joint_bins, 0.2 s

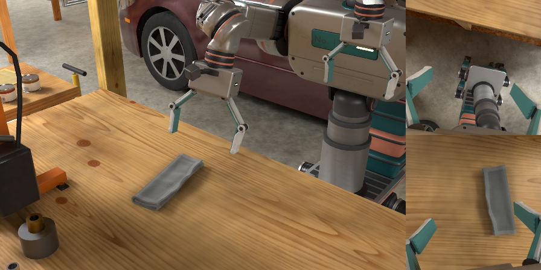R joints 115 0 -92 49 -125 110 -3, 738 -29 1039, 28 -3 -96, 26 -96 10, 144. L joints 125 37 -77 119 -103 131 -139, 387 161 1107, 0 0 -100, 0 -100 0, 144. Torso joints 214. Camera 1394 590 1552, -64 -60 -48, -68 73 -2

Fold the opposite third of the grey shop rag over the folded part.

129 128 128 127 128 129 127 255 128 128 128 128 128 128 128 255 128
